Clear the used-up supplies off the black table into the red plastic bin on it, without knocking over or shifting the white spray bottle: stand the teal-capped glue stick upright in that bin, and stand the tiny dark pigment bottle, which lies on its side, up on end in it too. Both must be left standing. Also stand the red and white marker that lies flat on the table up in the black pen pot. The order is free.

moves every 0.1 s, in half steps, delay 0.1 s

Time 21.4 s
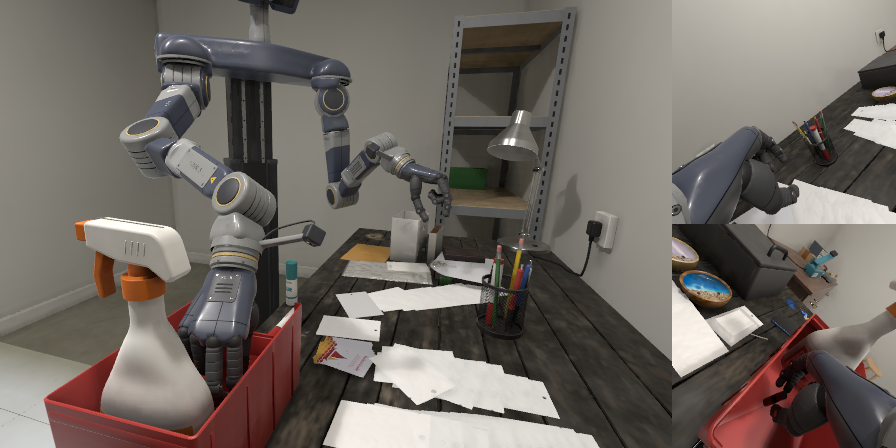C513 R471572340500600500497500400025t515527624i524567625m507566625r490540559l478540553e413503417 L558537442517591463422536552020t515478625i515428626m506456574r490460566l478461559e506540539

R499478502t500491500i500509500m500509500
R499456502r500500502l500500503
R499432502r500500502
R498416503r500500502l500500502
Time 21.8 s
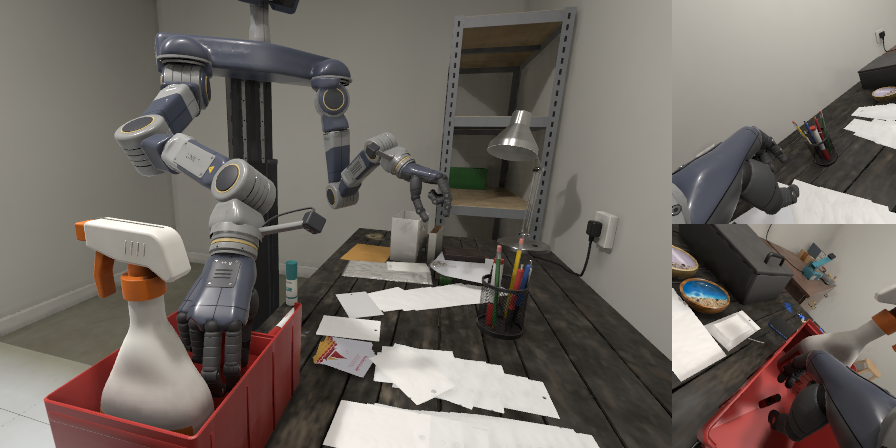C513 R471566340500600500497500400041t515519624i524575625m507575625r490540563l479539558e411502416 L558537442517591463422536552020t515478625i515428626m506456574r490460566l478461559e505540539

R499408512r500500502
R502408526500498500500r500500502e473472486
R504430554501494498500e464486492
R504462581500490500500e459508503
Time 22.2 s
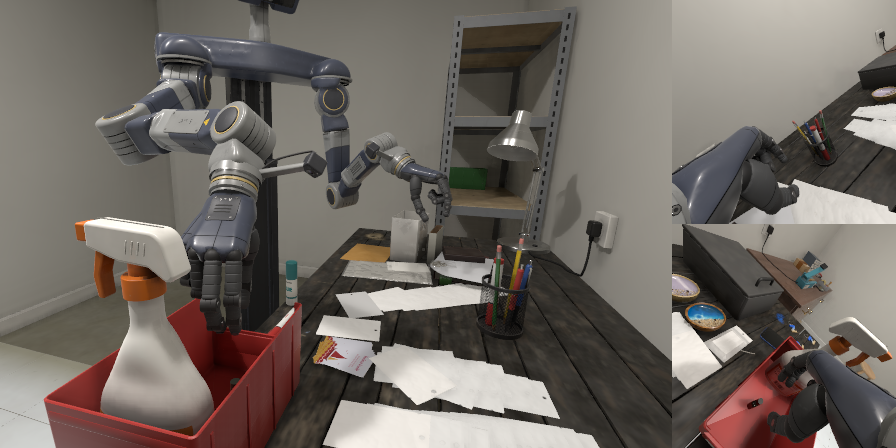C513 R471547344500600499498499400044t515518624i524576625m507576625r490540566l478539560e405497414 L558537442517591463422536552020t515478625i515428626m506456574r490460566l478461559e505540539

R506490597502488501500
R507506602502486501500
R507514602502486501500
R507516602503488500500e477528518
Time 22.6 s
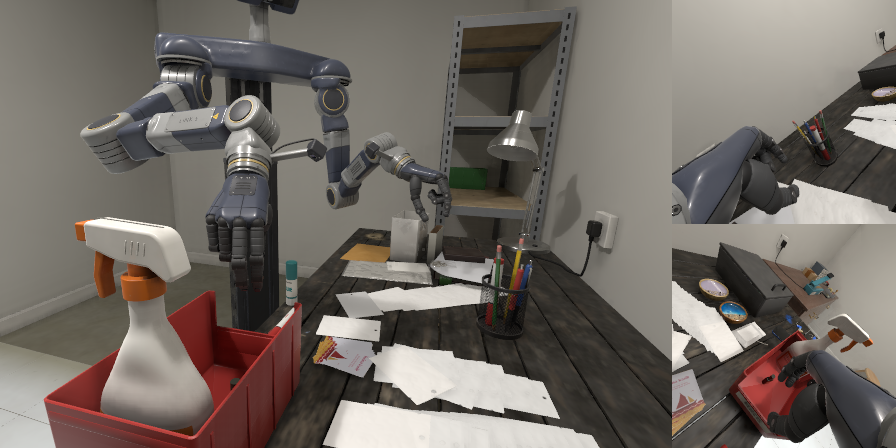C513 R473545364500600499507499400044t515518624i524576625m507576625r490540566l478539560e396501416 L558537442517591463422536552020t515478625i515428626m506456574r490460566l478461559e506540539

R509516602503488500500e483524517
R508514601500488500500e487526518
R507514602500486500500e491526520
R507514602502486501500e495524518
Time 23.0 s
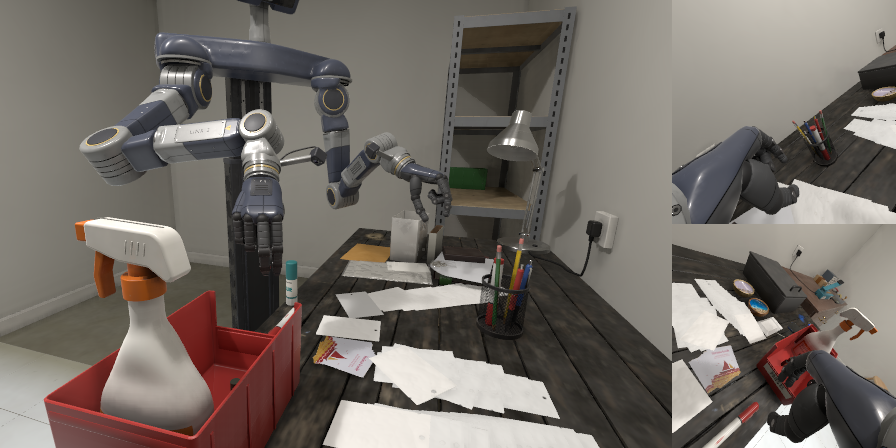C513 R475548386501600499516499401044t515518624i524576625m507576625r490540566l478539560e392507420 L558537442517591463422536552020t515478625i515428626m506456574r490460566l478461559e506540539

R508514601502488501500e500524517
R508514601502488501500e506524516
R507512595502488501500e507520515
R505512587500488500500e510518514
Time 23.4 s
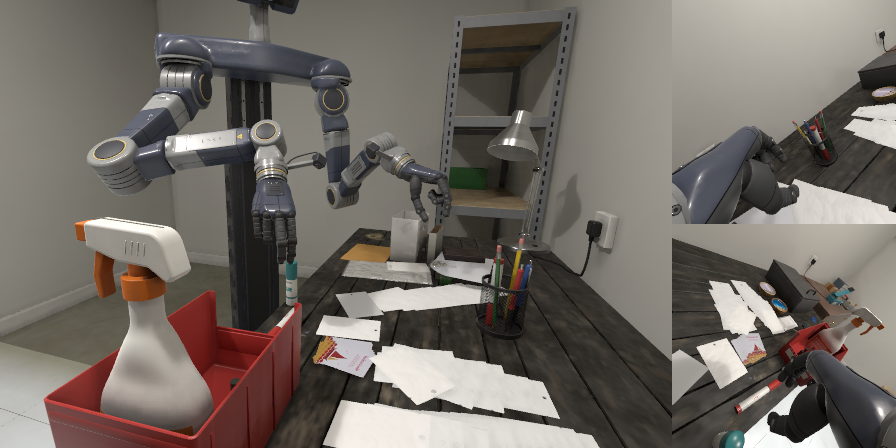C513 R476551407500600500526500403044t515518624i524576625m507576625r490540566l478539560e391513424 L558537442517591463422536552020t515478625i515428626m506456574r490460566l478461559e506540539

R504510571500492500500e509514511
R502506553502494501500e510510507
R501502530502496501500
hold
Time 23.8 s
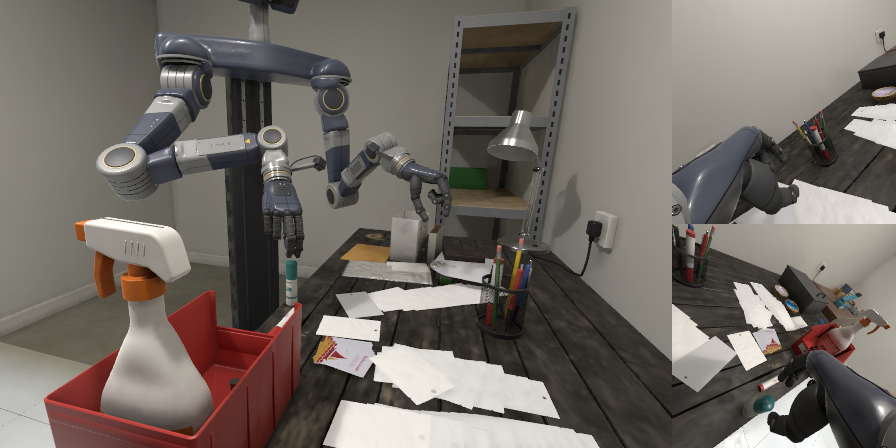C513 R477553421500600500531500405044t515518624i524576625m507576625r490540566l478539560e393516427 L558537442517591463422536552020t515478625i515428626m506456574r490460566l478461559e506540539

R500500503
hold
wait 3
R498500499
hold
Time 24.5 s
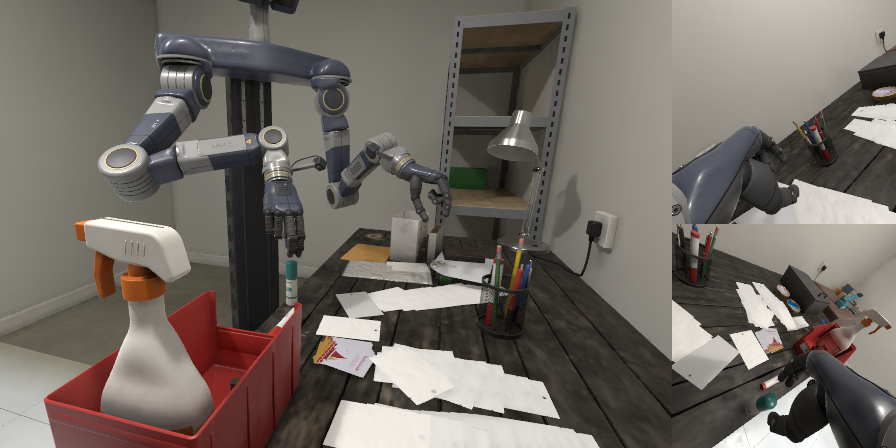C513 R477553421500600500532500405044t515518624i524576625m507576625r490540566l478539560e394516427 L558537442517591463422536552020t515478625i515428626m506456574r490460566l478461559e506540539

hold
hold
R498524503
R498548503
R498552503
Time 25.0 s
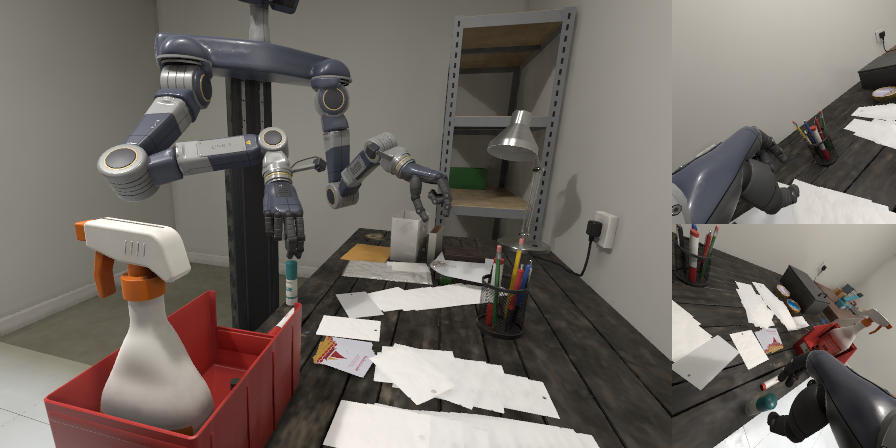C513 R477553421500600500532500405044t515518624i524576625m507576625r490540566l478539560e393517428 L558537442517591463422536552020t515478625i515428626m506456574r490460566l478461559e506540539

R499544502e491508509
R499526502e494500501
Re497498498
hold
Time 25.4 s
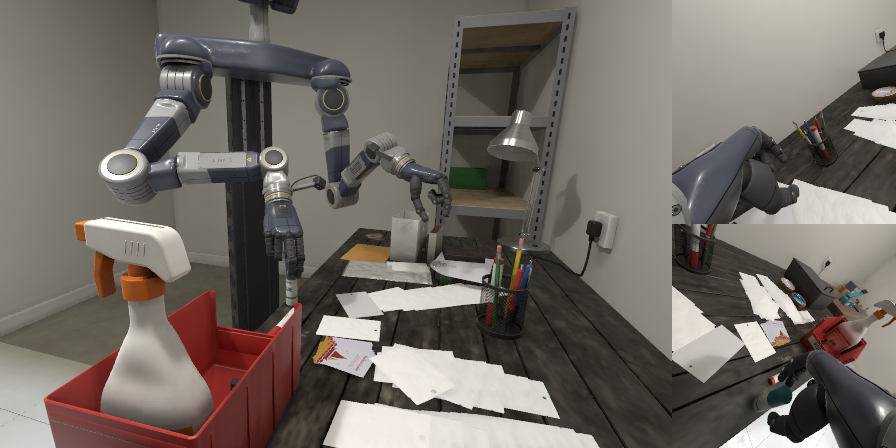C513 R477564421500600500532500405044t515518624i524576625m507576625r490540566l478539560e392519430 L558537442517591463422536552020t515478625i515428626m506456574r490460566l478461559e506540539

hold
Rt500504500i500496500m500497500
Rt500505500i500495500m500496500
Ri500495500m500496500
Rt500503500i500495500m500496500
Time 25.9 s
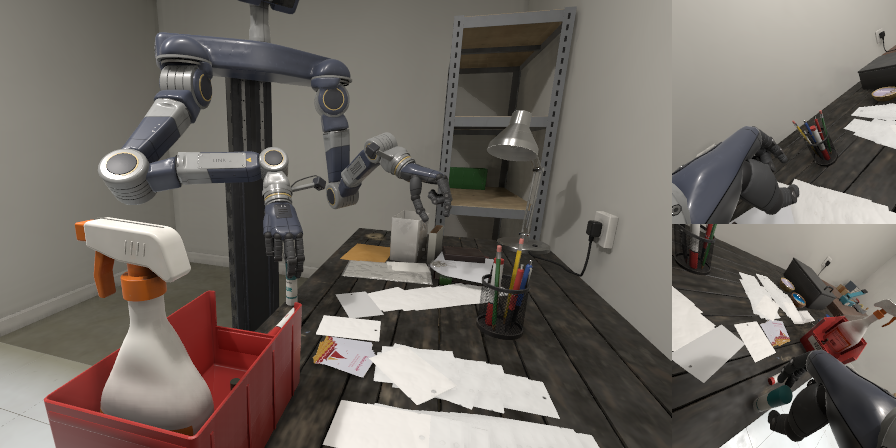C513 R477564421500600500532500405040t515519624i524574625m507574625r490540566l478539560e392519430 L558537442517591463422536552020t515478625i515428626m506456574r490460566l478461559e506540539

Rt500503500i500495500m500496500
Rt500503500i500495500m500496500
Rt500503500i500495500m500496500
R499500502500502500500t500503500i500495500m500496500
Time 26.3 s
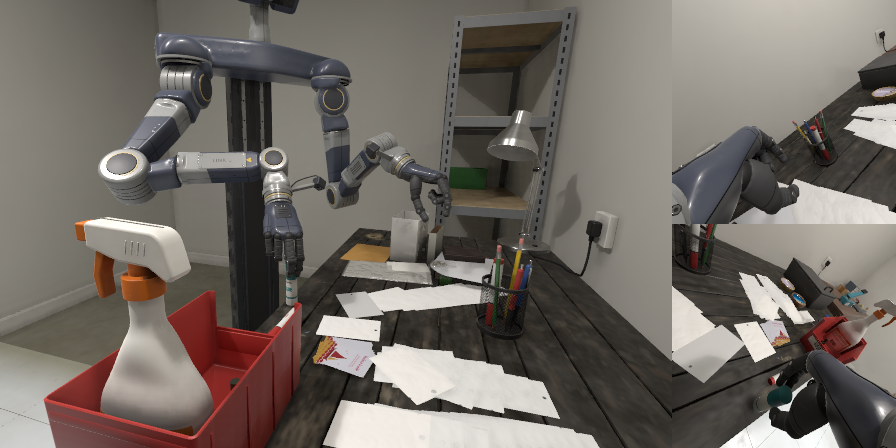C513 R477564421500600500532500405029t515524624i524567625m507568625r490540566l478539560e392519430 L558537442517591463422536552020t515478625i515428626m506456574r490460566l478461559e506540539

Rt500503500i500495500m500496500
Rt500504501i500495500m500496501
Rt500499501i500499500m500496501
R500496500t500499500m500495500
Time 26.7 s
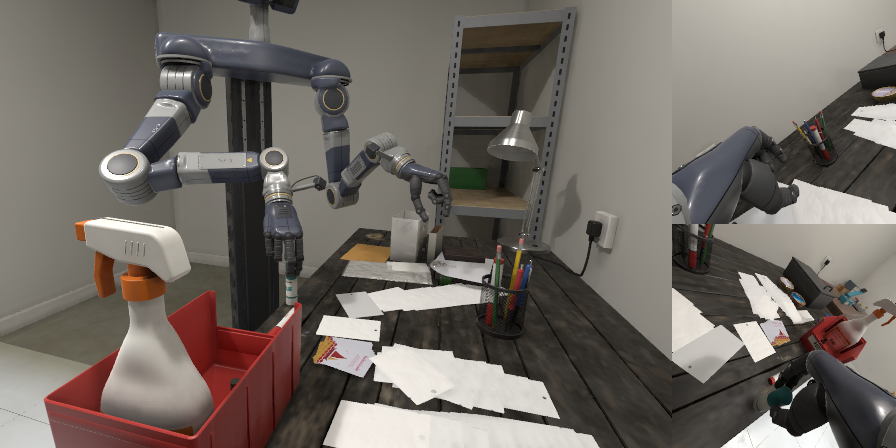C513 R477564421500600500531500405021t515527625i524562626m507563625r490540566l478539560e392519430 L558537442517591463422536552020t515478625i515428626m506456574r490460566l478461559e506540539

R511478498m500494499
R522458493t500508498i499497499m500498499
R529442479500496500500t500514497i499494498m500498498r500500498l501500498
R526434460t501517496i499493498m499496498r500500497
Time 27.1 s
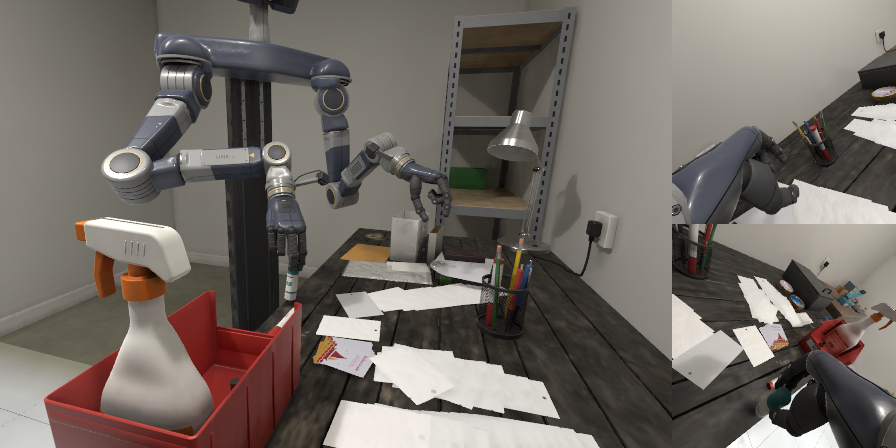C513 R479561421500600500531500405021t515525625i524561626m507559626r490540566l478539560e395518428 L558537442517591463422536552020t515478625i515428626m506456574r490460566l478461559e506540539

R509442435500494500500m499494497r500500497l501500497e500464468
R490458417498492499500t501513497r500500497e475462473
R478468406498492499500t501514497i499492498m500493497r500500497l500500498e462468481
R472474405500492500500t501513497r500500497l500500498e461472485
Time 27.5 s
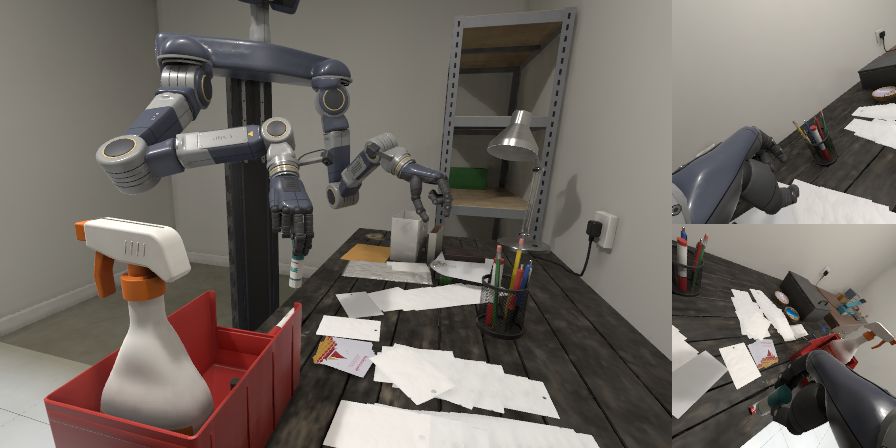C513 R482548407500600500535500406018t515528624i524561625m506561625r490540563l479539557e395511422 L558537442517591463422536552020t515478625i515428626m506456574r490460566l478461559e506540539

R472476405500494500500m500494498r500500497l500500498e465472488
R473476406498494499500t501514496r500500497l500501498e471472489
R473476406498492499500t502516495i498492497m499493497l500501498e476472488
R472478405500492500500t502518495i498491497m499492497r500501498l500501498e482472487
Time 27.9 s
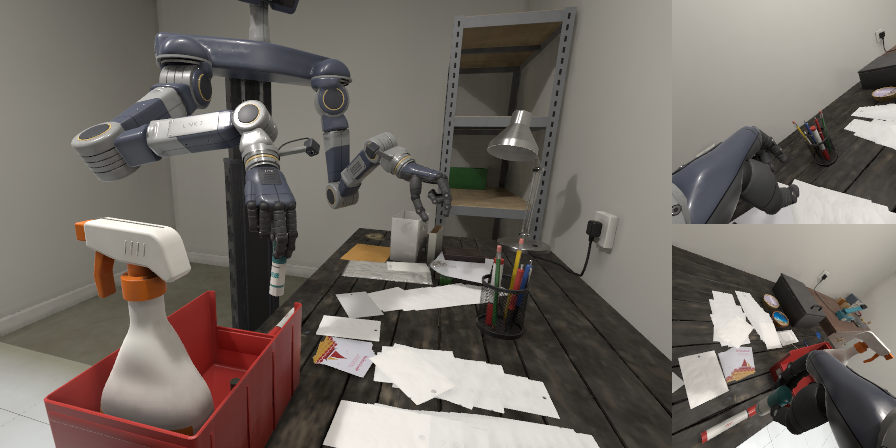C513 R477543386500600500540500408018t515528625i524560626m506561626r490540559l479540554e388505419 L558537442517591463422536552020t515478625i515428626m506456574r490460566l478461559e505540539

R472478405500494500500i498490496m500491496l500501498e489472488
R472478405498494499500e495472487
R474492408498492499500t502518495r499501499l500501499e501478488
R477512418498494499500e507488493
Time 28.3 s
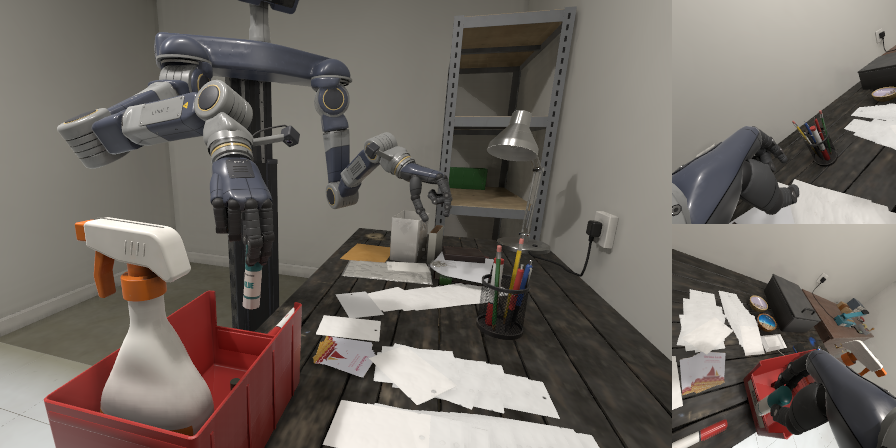C513 R470538364500600500545500411017t515528625i524560625m507560625r491541557l478541552e385498416 L558537442517591463422536552020t515478625i515428626m506456574r490460566l478461559e505540539

R485544445498496499500e510508502
R491574474i498491497r500502499e510526510
R498582496
R500572503
